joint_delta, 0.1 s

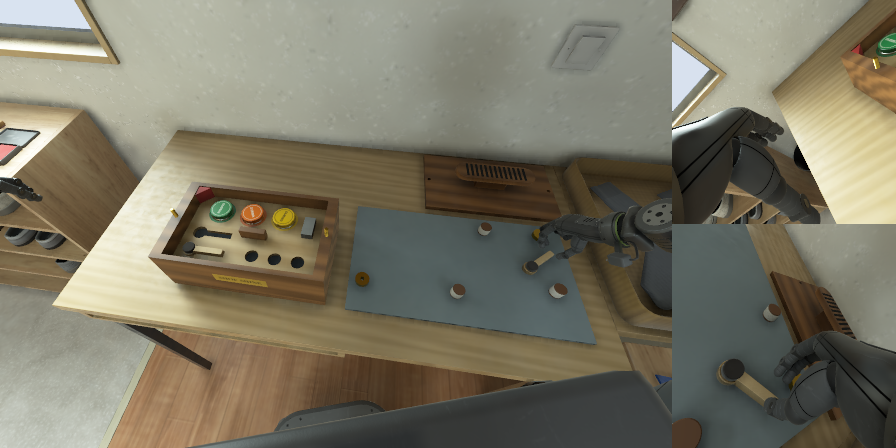R joints 81 92 -118 86 128 -29 -57, 388 -534 925, -6 -2 -100, 93 37 -7, 24, tips 13 21 105, 20 57 105, 5 58 105, -8 34 56, -18 33 50. L joints 123 86 -130 92 100 -47 -13, 500 478 1091, 0 0 -100, -97 26 0, 81, tips 13 10 103, 18 -89 104, 3 -90 105, -11 -90 102, -24 -88 86. Torso joints 834. Base. Head -9 54. Camera 124 -11 1494, 58 -9 -81, -15 -99 0

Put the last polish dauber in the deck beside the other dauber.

R497498497490514502485501t500500499i500500500m500500500r500500500l500500500 B500500500 E501500
